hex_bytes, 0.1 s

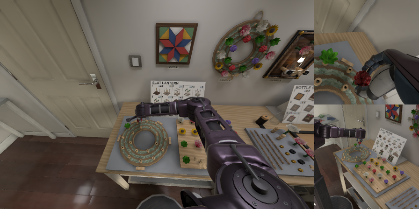R -120 570 445, 0 100 0, -36 0 93, 32, tips 13 17 104, 20 62 105, 5 62 105, -8 35 49, -18 34 45. Base. Head -26 44. Camera 707, 0 70 72, 100 0 0

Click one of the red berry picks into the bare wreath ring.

7F580380A800800800C78800800800800800800800800800800800800800800800800800800800800
